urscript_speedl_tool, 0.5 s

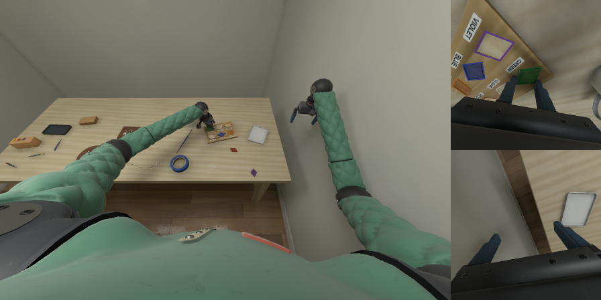R 444 617 632, 0 100 0, -99 0 14, 110. L -113 809 773, 17 97 20, -76 0 65, 36. Camera 835, 0 82 57, 100 0 0

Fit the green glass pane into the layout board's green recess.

speedl(in_tool([0.000, 0.000, 0.000, 0.00, 0.00, 0.00]), a=5) # right
rq_move(0) # right
speedl(in_tool([-0.006, -0.022, -0.034, 0.03, 0.03, 0.08]), a=5) # left
rq_move(149) # left
